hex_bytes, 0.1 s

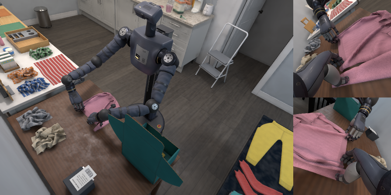R -389 1041 881, 4 100 3, 61 0 -79, 46, tips 15 16 124, 21 77 125, 4 77 125, -12 77 122, -27 80 109. L -237 1041 740, 2 100 4, 85 0 -53, 46, tips 15 -16 125, 21 -77 126, 4 -77 125, -13 -78 121, -27 -79 109. Base. Camera 1057, 8 71 70, 99 -11 0

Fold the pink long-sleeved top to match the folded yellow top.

7FD8148048008008009E28008008008008008008008008008007F48008008008008017F18078008008009FA800800800800812804800800800800800800800800800800800800
